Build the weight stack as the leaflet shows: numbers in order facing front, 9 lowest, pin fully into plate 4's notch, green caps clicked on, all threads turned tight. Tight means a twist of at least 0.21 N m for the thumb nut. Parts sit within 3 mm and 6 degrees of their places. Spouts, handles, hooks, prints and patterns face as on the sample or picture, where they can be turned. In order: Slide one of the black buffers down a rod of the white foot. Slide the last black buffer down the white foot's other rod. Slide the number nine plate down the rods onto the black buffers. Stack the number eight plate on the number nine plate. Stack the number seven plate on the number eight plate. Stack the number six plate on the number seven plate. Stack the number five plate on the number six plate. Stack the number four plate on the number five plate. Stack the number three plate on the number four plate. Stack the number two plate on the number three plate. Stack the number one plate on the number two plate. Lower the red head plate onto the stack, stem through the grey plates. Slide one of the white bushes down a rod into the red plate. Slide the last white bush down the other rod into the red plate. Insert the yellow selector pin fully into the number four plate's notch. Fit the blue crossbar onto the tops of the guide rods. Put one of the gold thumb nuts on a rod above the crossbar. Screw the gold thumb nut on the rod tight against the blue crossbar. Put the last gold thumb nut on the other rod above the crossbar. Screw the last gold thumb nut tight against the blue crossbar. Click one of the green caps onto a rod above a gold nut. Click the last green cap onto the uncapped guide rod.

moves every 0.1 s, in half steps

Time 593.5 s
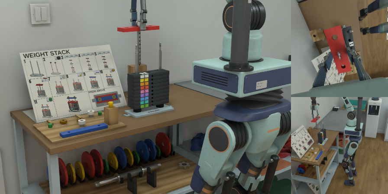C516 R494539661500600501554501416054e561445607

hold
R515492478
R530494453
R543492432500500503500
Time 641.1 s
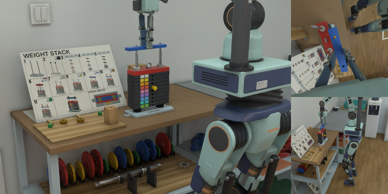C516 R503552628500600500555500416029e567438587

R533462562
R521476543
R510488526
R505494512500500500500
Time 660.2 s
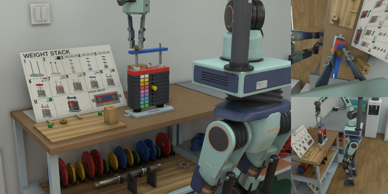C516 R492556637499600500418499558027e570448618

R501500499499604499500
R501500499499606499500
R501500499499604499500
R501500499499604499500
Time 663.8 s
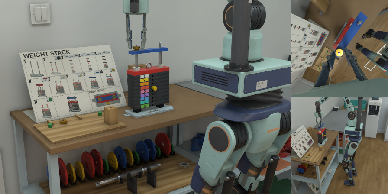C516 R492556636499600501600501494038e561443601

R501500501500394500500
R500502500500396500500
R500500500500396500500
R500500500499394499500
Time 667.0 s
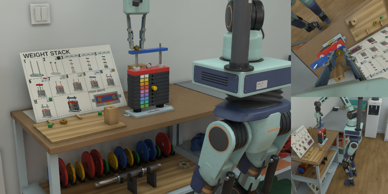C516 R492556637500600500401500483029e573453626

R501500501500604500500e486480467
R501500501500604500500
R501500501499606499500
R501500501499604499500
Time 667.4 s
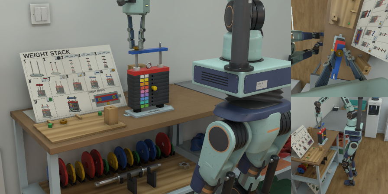C516 R492556637499600500419500558029e570449618

R503500500501602499500
R501500499501606499500
R501500499500604497500
R501500499499602499500
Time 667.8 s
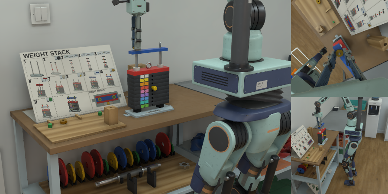C516 R492556637499600500484500599029e566445611

R501500499499604499500
R501500499499606499500e491494484
R501500499499606499500
R501500499500604500500
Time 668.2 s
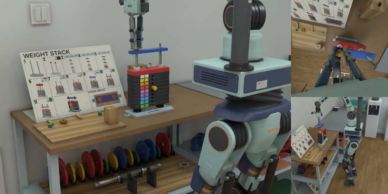C516 R492556637499600500560500580029e564444606

R501500499500604500500
R501500499500602500500
R501500499499604499500
R500500497499606501500
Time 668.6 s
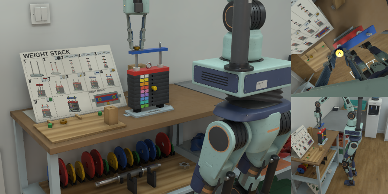C516 R492556637499600501599501513029e561443602

R500500497500604500500
R500500497500604500500
R499500499500604500500
R499500499500604500500
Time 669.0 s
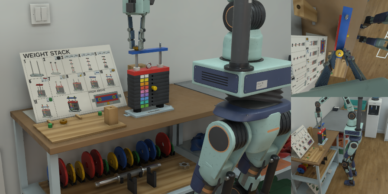C516 R492556637499600501580501440029e559442599

R499500499500606500500e495500494
R499500499499606501500
R500500500499604501500
R500500500500602500500
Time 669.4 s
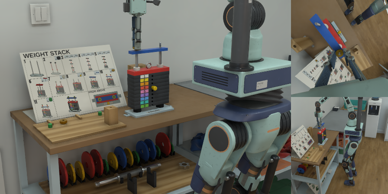C516 R492556637499600501513501401029e558442597

R500500500499598499500
R500500500500562500500
R500500500500522500500
hold
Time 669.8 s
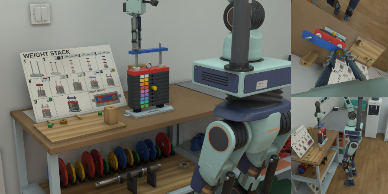C516 R492556637500600501476501403029e557442595

hold
R500500500500484500510
R500500500500464500509
R500500500500434500500
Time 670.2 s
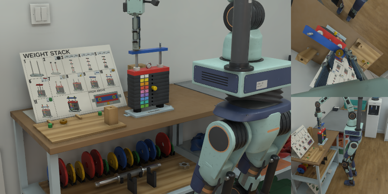C516 R492556637500600501494501400038e557442596

R500500500500408500500
R500500500500398500500
R500500500500396500500
R500500500500394500500
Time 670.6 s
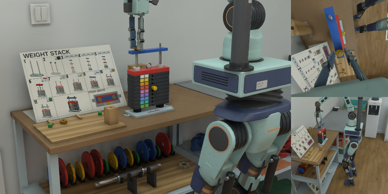C516 R492556637499600501565501424038e558442598

R500500500500394500500e511502517
R500500500500396500500
R500500500500396500500
R500500500500396500500
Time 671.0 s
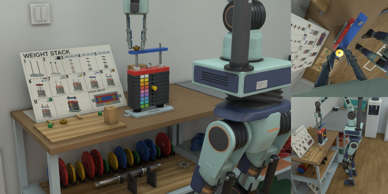C516 R492556637499600501600501494038e560443601

R500500500500396500500
R500500500500396500500
R500500500500398500500
R500500500500396500500e513506523
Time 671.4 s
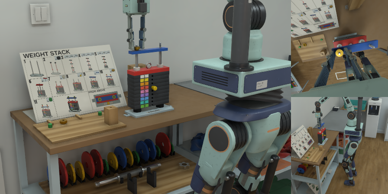C516 R492556637499600500574500567038e562443604

R500500500500396500500
R501500501500396500500
R500500500500396500500
R500500500500396500500
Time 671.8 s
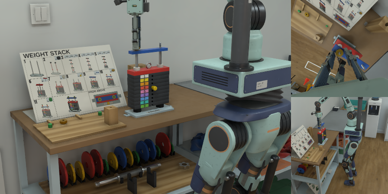C516 R492556637499600500505500600038e565445609

R500502500500394500500
R500502500500396500500e514512530
R500500500500394500500
R501500501500396500500
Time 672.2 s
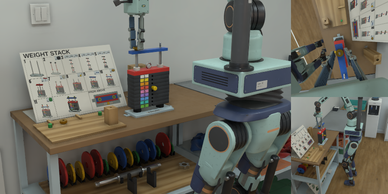C516 R492556637500600500432500573038e568447615

R500500500500396500500
R500500500500394500500
R500500500500396500500
R500500500500398500500e517524542
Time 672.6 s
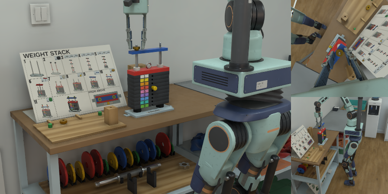C516 R492556637500600500400500503038e571450621

R500500500500396500500
R499502501500394500500
R500502500500396500500
R500500500500396500500
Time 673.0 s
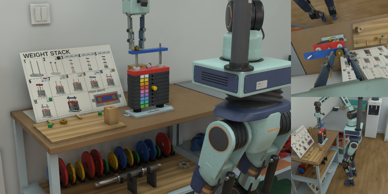C516 R492557637500600501428500431038e575456631

R500500500500404500500
R500500500500440500500
R500500500500480500500
R499500499
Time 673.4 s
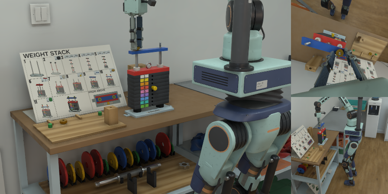C516 R492556637500600501458501409038e576461635

hold
R500500500500504500462
R500500500500516500500
R500500500500534500500
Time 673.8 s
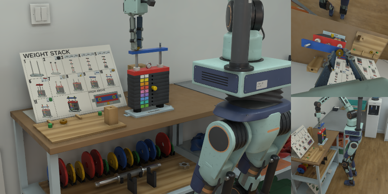C516 R492557637500600501450501413029e576460635

R500500500500564500500
R500500500500592500500e490474468
R501500499500602500500
R501500499500604500500
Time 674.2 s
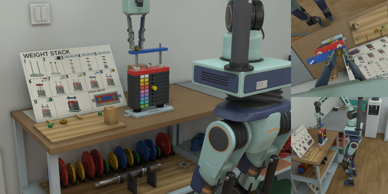C516 R492557637500600500407500464027e574455628

R501500499500604500500
R501500499500604500500
R501500499500602500500
R501500499500606500500
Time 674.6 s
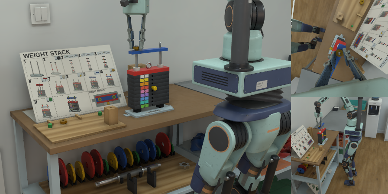C516 R492557637499600500408499540027e570449619

R501500499500606500500
R501500499499606499500e487488474
R501500499499604499500
R501500499499604499500
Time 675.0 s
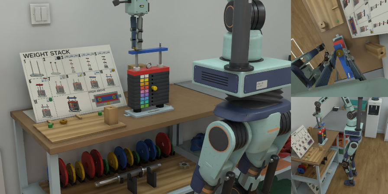C516 R492557637499600500465499594027e567446613

R501500499499606499500
R501500499499606499500
R501500499499604499500
R500500500499606499500
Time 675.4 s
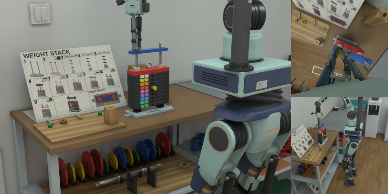C516 R492557637499600501542500591027e564444607

R500500500499604499500
R500500500500604500500e492498488
R500500500500604500500
R500500500500604500500
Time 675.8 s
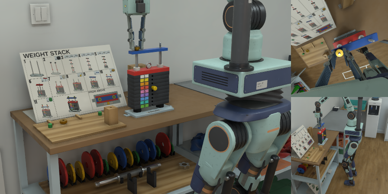C516 R492557637499600501594501533027e562443604

R500500500500604500500
R500500500500604500500
R500500500500606500500
R500500500500604500500
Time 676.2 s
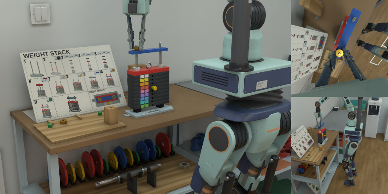C516 R492557637499600501590501457027e560443600

R500500500500606500500
R500500500500606500500
R500500500500606500500
R500500500500604500500
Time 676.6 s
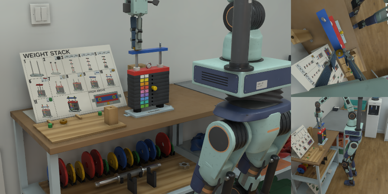C516 R492557637500600501532501405027e558442597

R500500500500606500500
R500500500500598500500
R500500500500560500500e500500500
R500500500500520500500
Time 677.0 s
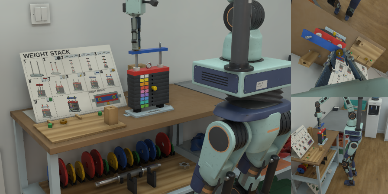C516 R492557637500600501476501403027e556442595

hold
hold
R500500500500484500511
R500500500500464500500
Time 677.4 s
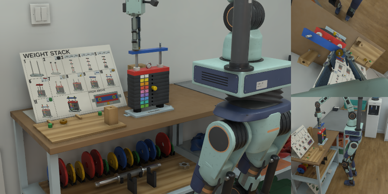C516 R492557637500600501484501401032e557442596

R500500500500436500500
R500500500500410500500
R500500500500398500500
R501500499500396500500
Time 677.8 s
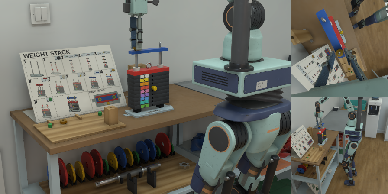C516 R492557637499600501549501413038e558442597

R501500499500396500500
R500500500500396500500
R500500500500396500500
R500500500500398500500
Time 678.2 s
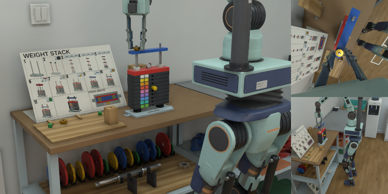C516 R492557637499600501596501473038e560443599

R500500500500396500500e511504520
R500500500500396500500
R501500501500396500500
R500500500500398500500
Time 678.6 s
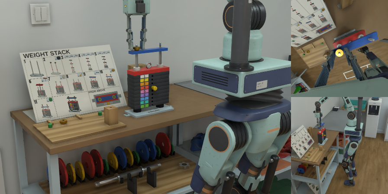C516 R492557637499600501587501549038e562443603

R500500500500396500500
R500500500500396500500
R501500501500396500500
R500500500500396500500e512508527
